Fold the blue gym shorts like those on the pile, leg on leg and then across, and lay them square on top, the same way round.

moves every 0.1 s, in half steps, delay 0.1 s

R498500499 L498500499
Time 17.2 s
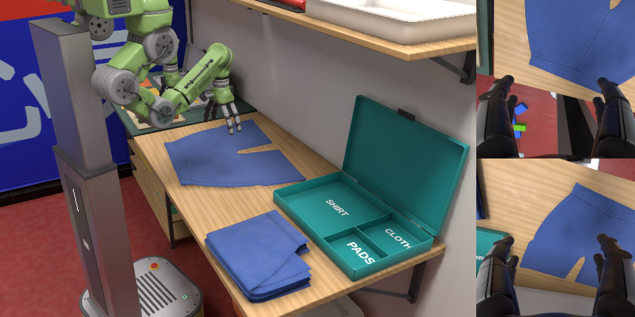C529 R481664617500600500435500576126t518426647i518574647m482574647r482426647e431629565 L428670681500600500565500424126t518574647i518426647m482426647r482574647e366632641

R503502500500504500500
R511504498500508500500
R517506497500512500500
R520508497500516500500
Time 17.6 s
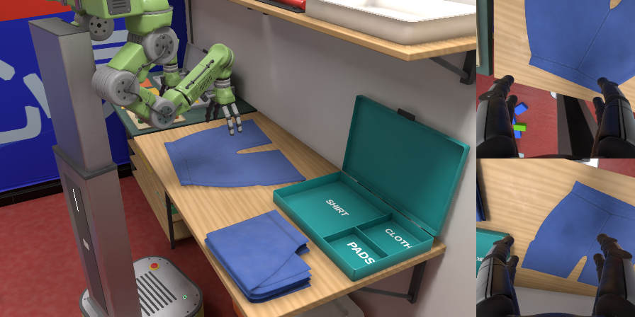C529 R483665617500600500439500579126t518426647i518574647m482574647r482426647e432630566 L427671681500600500565500424126t518574647i518426647m482426647r482574647e366632641

R521510498500518500500
R522512496500518500500
R523512495501520498500
R526512494501522498500
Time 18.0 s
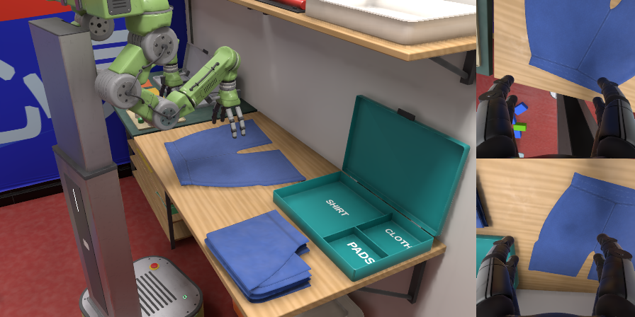C529 R487667617499600500449500586126t518426647i518574647m482574647r482426647e434632568 L427671681500600500565500424126t518574647i518426647m482426647r482574647e366632641

R526512494500522500500e511504508
R527512492498524499500e510498507
R529512491498526499500e510500507
R527512490501526498500e510504507
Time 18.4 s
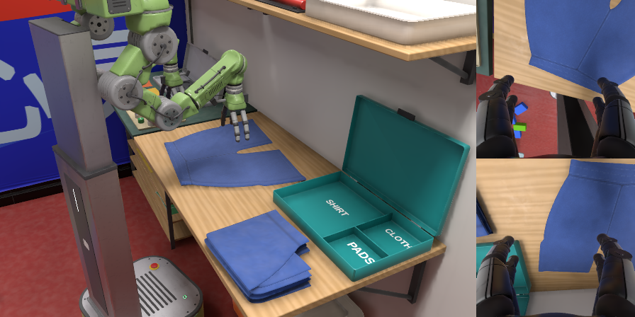C529 R494671615500600499466500594126t518426647i518574647m482574647r482426647e437633571 L428671681500600500565500424126t518574647i518426647m482426647r482574647e366632641

R528512488501528498500e511506505
R528512485500528500500 L498498499
R526510484500530500500
R527508482501530498500
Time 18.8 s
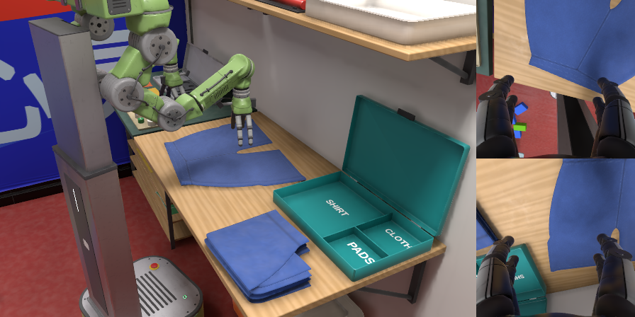C529 R499673613499600500484500599126t518426647i518574647m482574647r482426647e439634572 L427670681500600500565500424126t518574647i518426647m482426647r482574647e366632641

R525506478501530498500
R523502477498532499500
R520500475498532499500e507496500
R520500472500534500500
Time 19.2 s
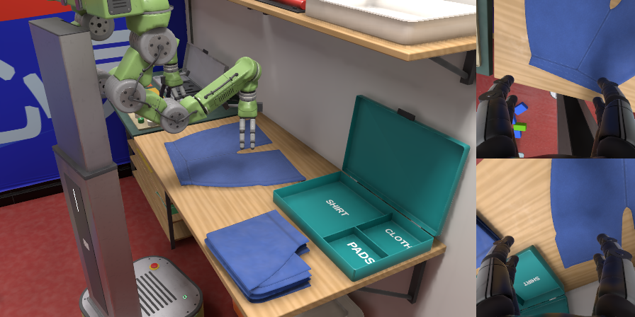C529 R505674608500600500510500599126t518426647i518574647m482574647r482426647e442636573 L428670681500600500565500424126t518574647i518426647m482426647r482574647e366632641

R519498469500534500500
R519498469500534500500
R517500468500532500500
R517500468498534499500
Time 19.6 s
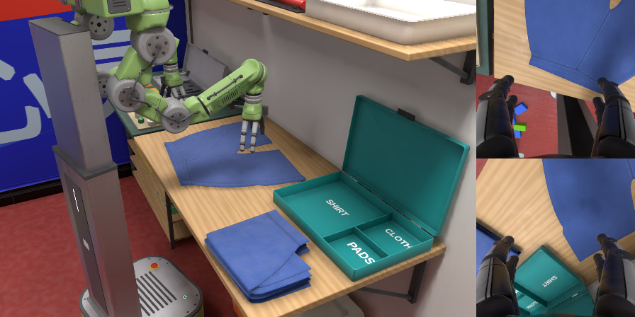C529 R510674602499600500534500594126t518426647i518574647m482574647r482426647e443636572 L428670681500600500565500424126t518574647i518426647m482426647r482574647e366632641

R516498467498534499500
R514498466500532500500
R514498463501532498500
R514498463501532498500
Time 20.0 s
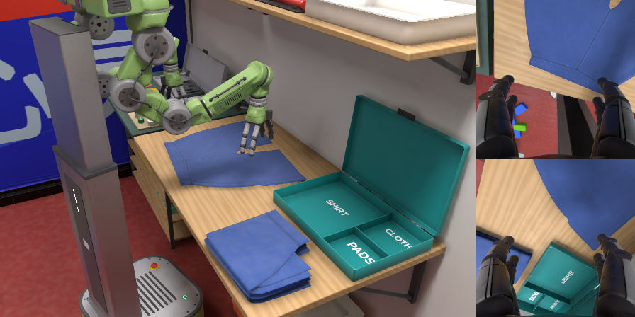C529 R514674595500600500556500583126t518426647i518574647m482574647r482426647e445637572 L428670681500600500565500424126t518574647i518426647m482426647r482574647e366632641

R511498464498532499500
R509498463497532500500
R509498463500532500500
R508498464500530500500
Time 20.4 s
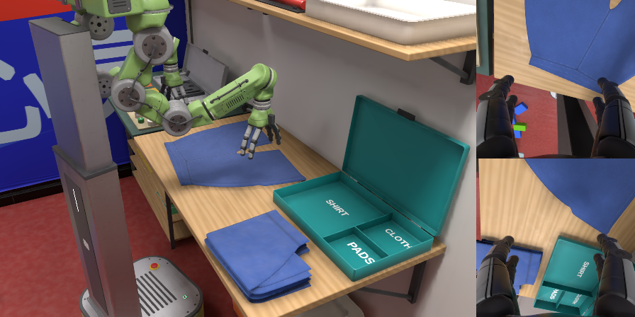C529 R516674588500600500572500569126t518426647i518574647m482574647r482426647e446638571 L428670681500600500565500424126t518574647i518426647m482426647r482574647e366632641

R507496463500528500500
R504498463500528500500
R502498462498526499500
R502498462498526499500
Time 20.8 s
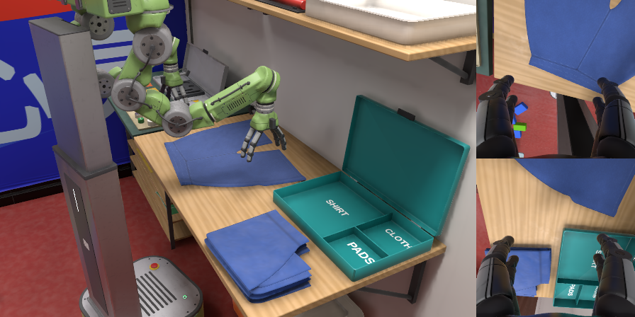C529 R518674580500600501585500553126t518426647i518574647m482574647r482426647e447638570 L428670681500600500565500424126t518574647i518426647m482426647r482574647e366632641

R501496464500524500500
R501496467500522500500
R499498467500522500500
R497498469498520499500
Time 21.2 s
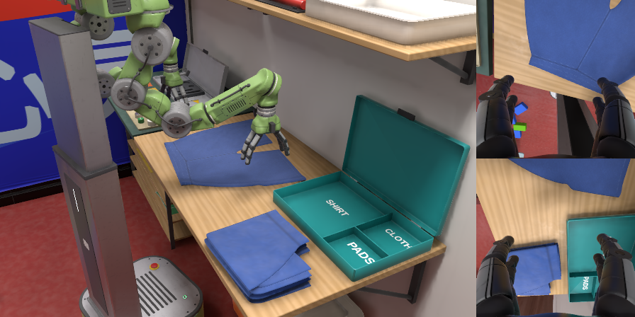C529 R518674572500600500594500535126t518426647i518574647m482574647r482426647e447639569 L428670681500600500565500424126t518574647i518426647m482426647r482574647e366632641

R498496472498518499500
R498496472500518500500
R497498473500516500500
R497498476500514500500
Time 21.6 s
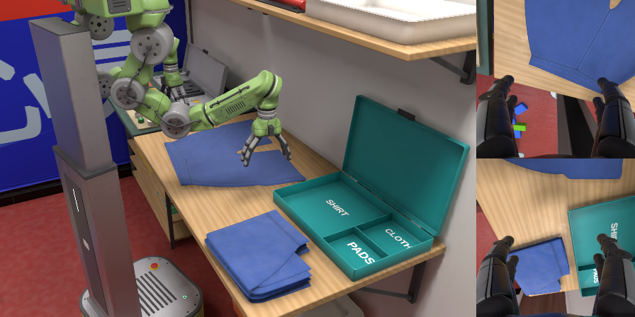C529 R518673567500600500597500524126t518426647i518574647m482574647r482426647e447639568 L428670681500600500565500424126t518574647i518426647m482426647r482574647e366632641

R497498483500510500500
hold
hold
hold
hold
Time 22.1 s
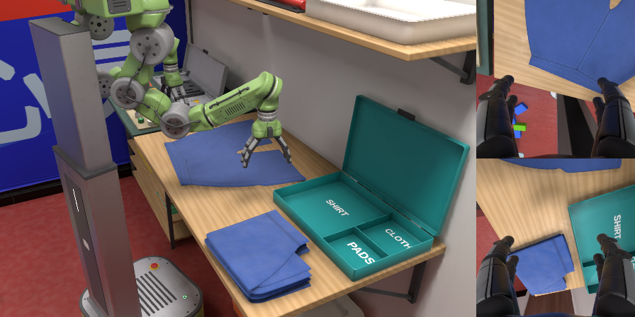C529 R518673564500600500598500518126t518426647i518574647m482574647r482426647e447638568 L428670681500600500565500424126t518574647i518426647m482426647r482574647e366632641

hold
R497498500
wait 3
B501501504
B505504515
R497498500 B510508531
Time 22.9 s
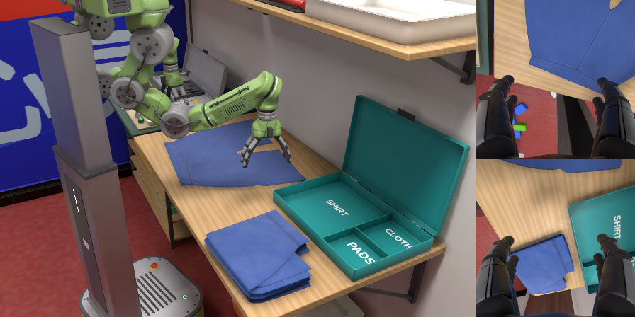C529 R518673565500600500598500519126t518426647i518574647m482574647r482426647e447638568 L427670681500600500565500424126t518574647i518426647m482426647r482574647e366632641

B514512546
B517516558
B520519566
B522520572
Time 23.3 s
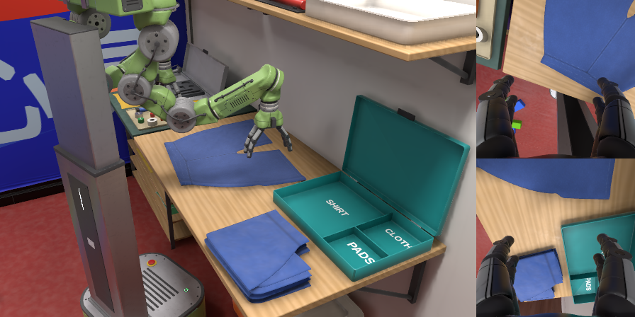C529 R522673592500600501594500533126t518426647i518574647m482574647r482426647e451638589 L415670694500600500576500435126t518574647i518426647m482426647r482574647e359632647

B522520574
B521519572
B520518566
B517516558
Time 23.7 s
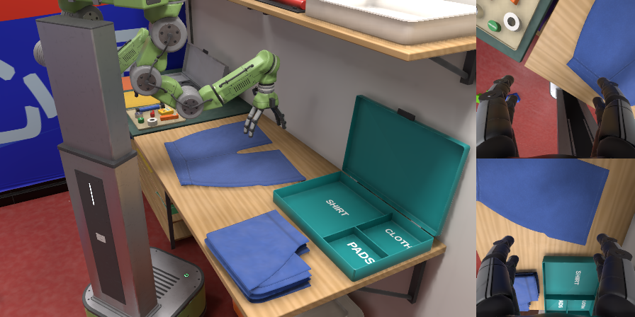C529 R520673634500600500585500552126t518426647i518574647m482574647r482426647e451638615 L394671711500600500588500452126t518574647i518426647m482426647r482574647e349632652

B514513547
B510509533
B505504517
hold
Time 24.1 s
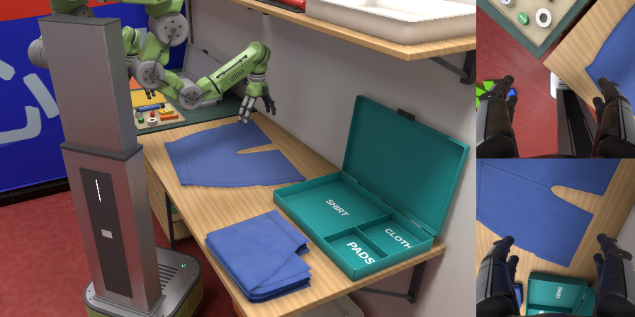C529 R514673657500600500579500562126t518426647i518574647m482574647r482426647e450638626 L380671718500600500593500463126t518574647i518426647m482426647r482574647e344632654

hold
R504500494
hold
hold
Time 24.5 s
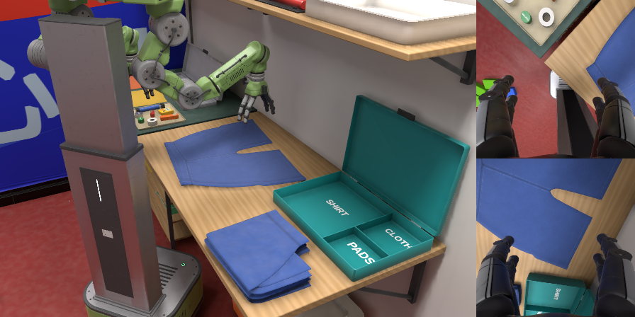C529 R515673657500600500578500562126t518426647i518574647m482574647r482426647e449638627 L380670717500600500593500463126t518574647i518426647m482426647r482574647e344632654

hold
hold
hold
hold
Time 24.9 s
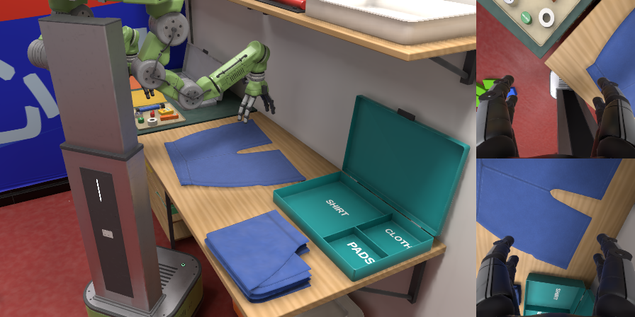C529 R514673658500600500578500562126t518426647i518574647m482574647r482426647e450638627 L380671718500600500593500463126t518574647i518426647m482426647r482574647e344632654

R499498498 Lt500499500i500501500m500501500r500499500
R498500510500496500500t500503501i500496502m500496502r500504502 L503500496500502500500t500497501i500505502m500505502r500495502
R497500521500492500500t500509503i500487504m500487504r500513504 L508500494500506500500t500491503i500513504m500513504r500487504
R497500529500488500500t500503501i500496501m500496501r500504501 L510502493500508500500t500497501i500505502m500505502r500495502
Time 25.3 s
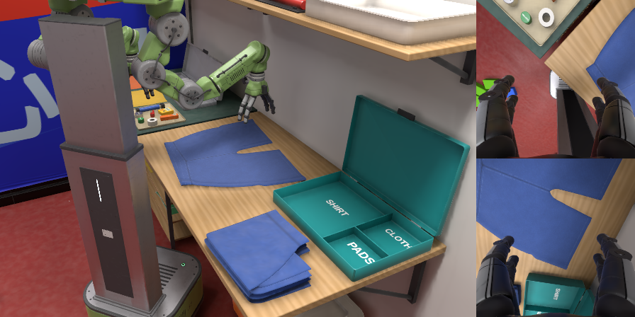C529 R514673659500600500577500564126t518428647i518572648m482572648r482428648e450638628 L380670717500600500593500463126t518572647i518429647m482429647r482571647e344632654

R497498530500488500500t500510503i500484504m500484504r500516504e506492508 L511502490500510500500t500489503i500516504m500516504r500484504
R497500535500486500500t500497498i500506497m500506497r500494497 L512502489500510500500t500502499i500496499m500496499r500504499
R497500538502484499500t500502500i500496500m500496500r500504500 L514500488500510500500t500491502i500514502m500514502r500486502
R495500543502484499500t500514502i500478502m500478502r500522502 L516502487499512498500t500505497i500490496m500490496r500510496
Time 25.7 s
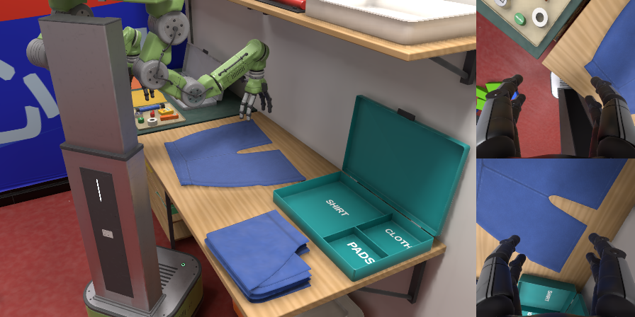C529 R514673666500600500570501571115t518433649i518564650m482564650r482436650e452637630 L383671716499600500590501456112t518566649i518437650m482437650r482563650e344632654

R496498545502482499500t500501499i500502498m500502498r500498498 L518500487499512498500t500500497i500494496m500494496r500506496
R495500547500482500500t500499498i500505498m500505498r500495498 L520502486500514500500t500503497i500493496m500493496r500507496
R497500551500480500500t500506499i500495499m500495499r500505499 L520502486500514500500t500497499
R496500554500480500500t500500498i500504497m500504497r500496497 L520502486502514499500i500503499m500503499r500497499
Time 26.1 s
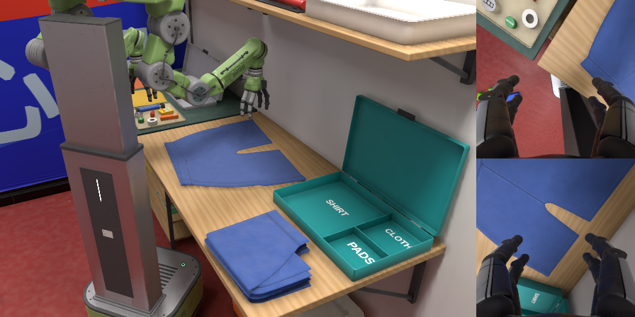C529 R513673675500600500562500579106t518437648i518559649m482559649r482440649e454637633 L387671713499600500586500449116t518565647i518434647m482434647r482566647e344632654

R495500556502478499500t500510500i500488500m500488500r500512500 L521502483502514499500t500488501i500512502m500512502r500488502
R495498556502478499500t500497498i500507497m500507497r500493497 L521502483500516500500t500477501i500531503m500531503r500469503
R496498558502476499500t500505500i500497500m500497500r500503500 L522502482499516498500t500499500i500502500m500502500r500498500
R495500561502476499500t500515500i500482500m500482500r500518500 L523502484499518498500t500506499i500496498m500496498r500504498
